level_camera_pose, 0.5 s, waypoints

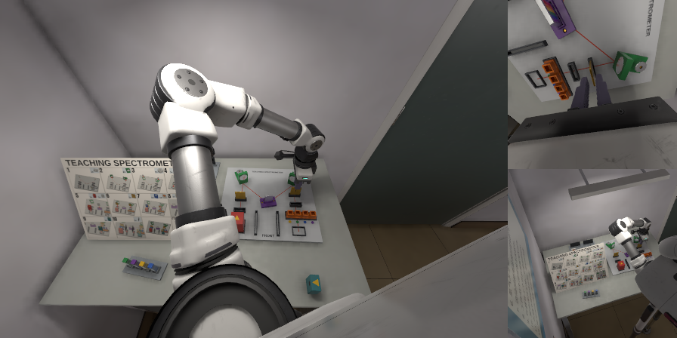R 167 558 425, 1 100 1, 4 -1 100, 14. Base. Head -20 48. Camera 654, 0 74 67, 100 0 0
R542639356501600501504499600014 B500500500 E500500

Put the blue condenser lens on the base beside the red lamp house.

R521639359501600501505499600025
